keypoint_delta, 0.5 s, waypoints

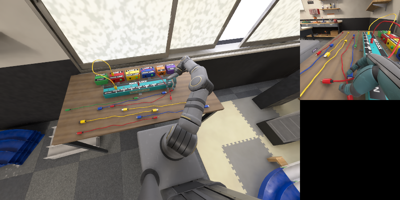R 152 579 464, 1 69 -72, -100 0 -1, 15, tips 13 20 104, 13 59 105, 5 36 62. Base. Camera 626, 0 85 53, 100 0 0

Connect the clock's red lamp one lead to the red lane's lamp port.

R495494469503510512512510509t500502500i500498500m499500500 B500500500
